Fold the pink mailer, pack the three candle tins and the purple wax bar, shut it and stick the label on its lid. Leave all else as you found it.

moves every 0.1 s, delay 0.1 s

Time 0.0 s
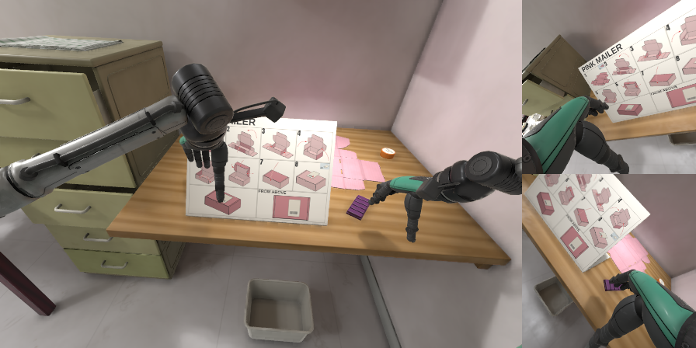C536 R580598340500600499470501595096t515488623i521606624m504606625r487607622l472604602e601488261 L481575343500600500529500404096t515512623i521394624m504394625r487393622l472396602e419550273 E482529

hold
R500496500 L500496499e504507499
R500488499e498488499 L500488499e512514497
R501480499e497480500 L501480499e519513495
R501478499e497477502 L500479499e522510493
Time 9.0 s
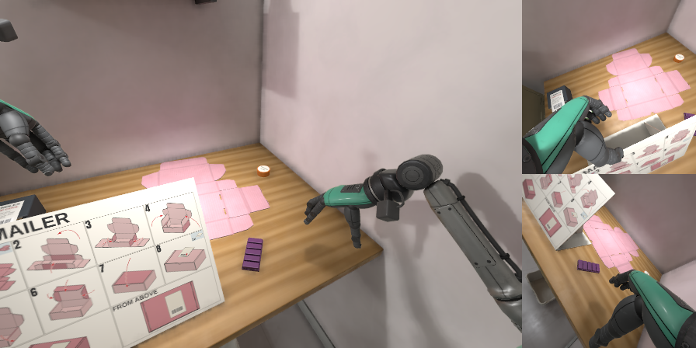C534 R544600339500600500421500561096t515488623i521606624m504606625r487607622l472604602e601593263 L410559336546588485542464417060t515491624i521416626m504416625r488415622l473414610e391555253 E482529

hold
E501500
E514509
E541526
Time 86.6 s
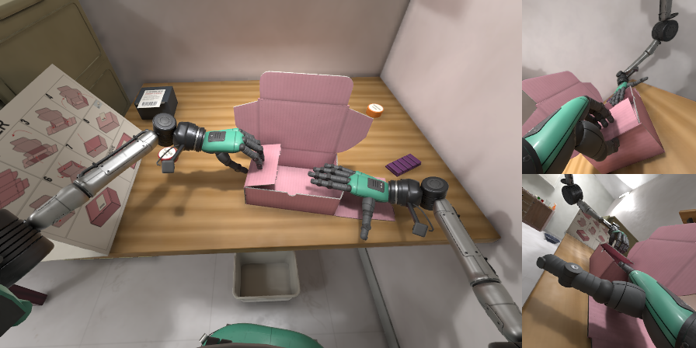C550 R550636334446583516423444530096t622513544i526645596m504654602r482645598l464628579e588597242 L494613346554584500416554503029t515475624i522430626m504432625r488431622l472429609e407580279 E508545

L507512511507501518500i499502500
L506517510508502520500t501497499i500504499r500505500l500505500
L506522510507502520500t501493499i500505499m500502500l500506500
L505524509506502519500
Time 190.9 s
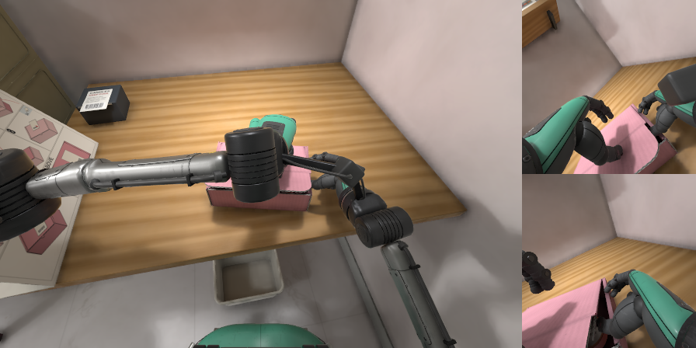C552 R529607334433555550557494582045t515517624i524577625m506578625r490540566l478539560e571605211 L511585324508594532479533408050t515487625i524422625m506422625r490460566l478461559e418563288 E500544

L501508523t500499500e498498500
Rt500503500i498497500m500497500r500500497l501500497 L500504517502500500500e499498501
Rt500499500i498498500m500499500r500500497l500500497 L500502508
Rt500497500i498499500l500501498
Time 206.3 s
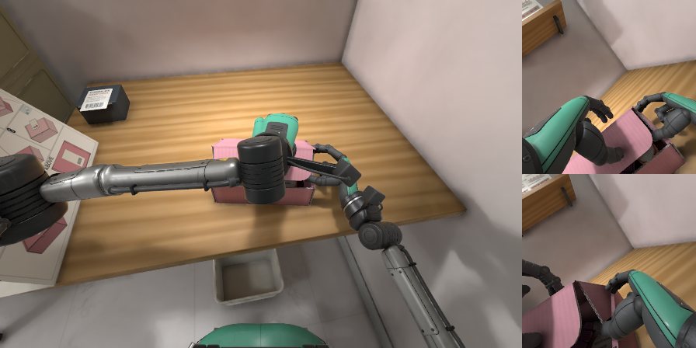C552 R530605340419522555551480584059t517510625i523584625m507585626r490540566l479539559e576604212 L514588331508592538482539410054t515490625i523421626m506422625r490460566l479461560e420565288 E500544

Rm495500500 L500502513t500490499
L500501507501500500500t500490499
Rm495500500 Lt500491499
Rm495500500
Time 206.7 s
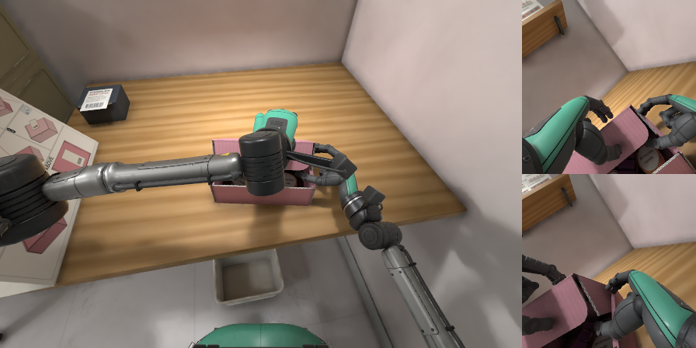C552 R530605340419522555551480584060t516510625i523584625m507585625r490540566l479539559e576604212 L514588335508591540482541410049t514485624i523421626m506422625r490460566l479461560e420565288 E500544

Rt497499499
hold
Rt497499499
Rm495499501 L500501502499499500500t501499500i500506500m500505500
L500500498496499501500t501500500i500511500m500511500
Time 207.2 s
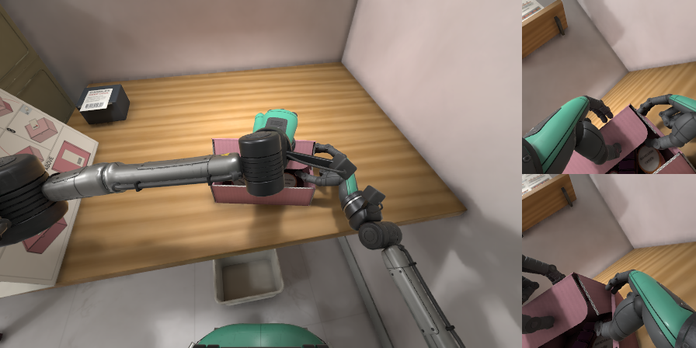C552 R530605340419522555551480584060t515510624i523584625m506585625r490540566l479539559e576604212 L514588335508591540482541411047t514483624i523421626m506422625r490460566l479461560e420565288 E500544

Rt496499500 L500499497496499501500t500499500i500506500m500505500
L501499501499499500500t501491499i500499499m500499499r500500499l500500499
R501506501 L501499504i500497499r500500498
R503500502497498500500t497499500 L500499505500500500500t501487499i500501500m500500499l500500498
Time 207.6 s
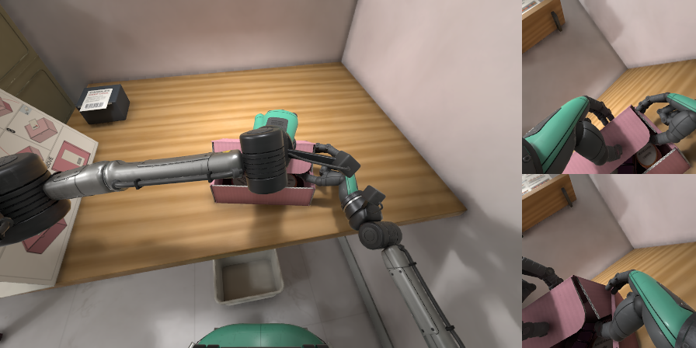C552 R530605340419522555551480584060t515509624i523584625m506585625r490540566l479539559e576604212 L514588333507593537483538409043t515486624i523427626m506428625r490460566l479461559e421565289 E500544

R510496501 L501499505499500500500t501491499i500504500m500502500
R522495496m497500500 L501500504r500499499
R531493491499500498500t501500500m501500499 L501503500503500500500i500504499
R534490487499502494500m504500499 L500509494509500499500e495503495
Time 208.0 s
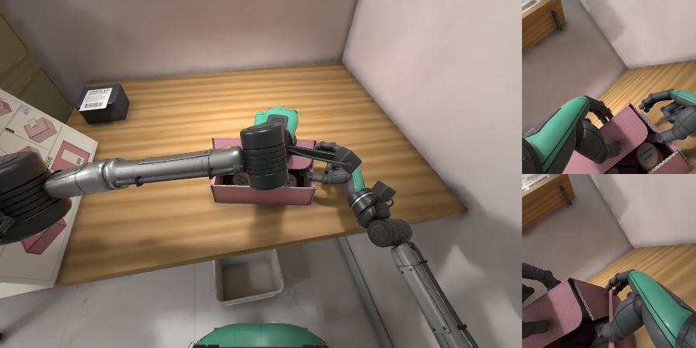C552 R534603339418524553550482585060t513508624i523584625m502584626r490540566l479539559e580602211 L514587334507593536483537409038t515480624i524427625m506428624r490460564l478461558e421564288 E500544

R527487489498503490500t501501500 L499516490514500498500e493509492
R517484493497505487500 L499521488518500497500e493515489
R509483495496506484500 L499525489520500496500e495519488
R507482496497507483500t501500500 L499525491522500496500e498518488
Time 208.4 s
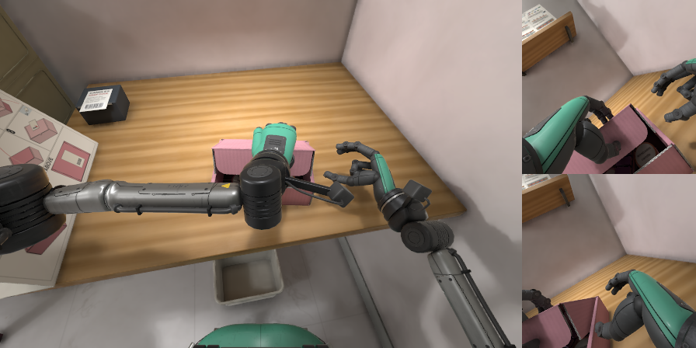C552 R545599335425536555551478583060t514509624i523584625m506584625r490540566l479539559e582600206 L513592331510585552484553417037t515480624i524427625m506428624r490459563l478461557e418568286 E500544

R506486497498505486500 L499521493517500497500
R504493499499503493500 L500511496509500498500
Li499504500m500502500
hold
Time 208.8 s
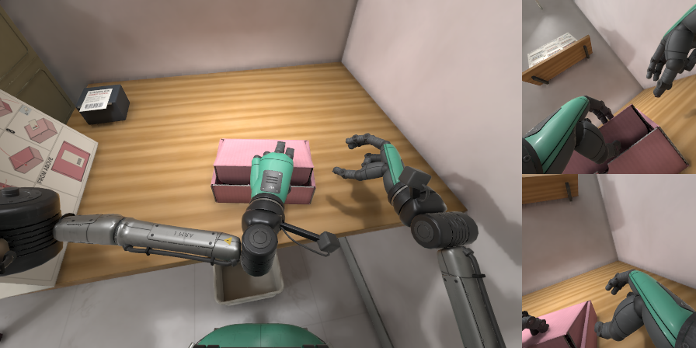C552 R548594333437551559552471580060t515509624i523584625m506584625r490540566l479539559e573603205 L513599328513570570487571431037t515479624i524427625m506428625r490459563l478461557e418574282 E500544

hold
hold
R504498501496495492500 L500498499487499502500t500495500i500502500
R509495502493490483500 L499497497474499505500t500498500i500501500m500501500e502492506
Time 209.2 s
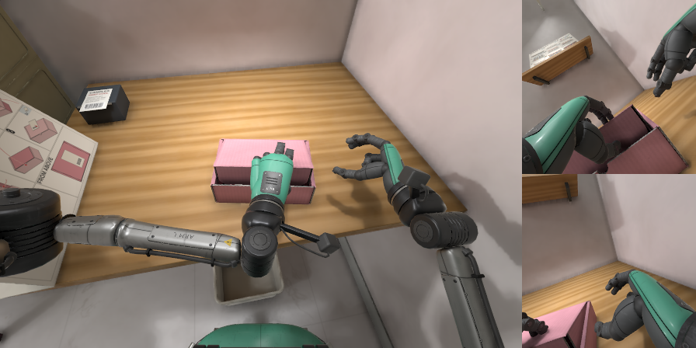C552 R548594333437551559552471581060t515509624i523584625m506584625r490540566l479539559e572603205 L513600328513571569487570430036t515479624i523428625m506429625r490459563l478461557e418574282 E500544

R513493503492489478500 L500498496471499505500t500501500i500499500m500499500
R512495503492489478500 L501502496474500505500t500502500i500498500m500498500
R510494503492488478500 L500507494479501503500t500504500i500497500m500497500e505496505
R510494502492488478500 L499510493485500502500t500504500i500497500m500498500e503498503
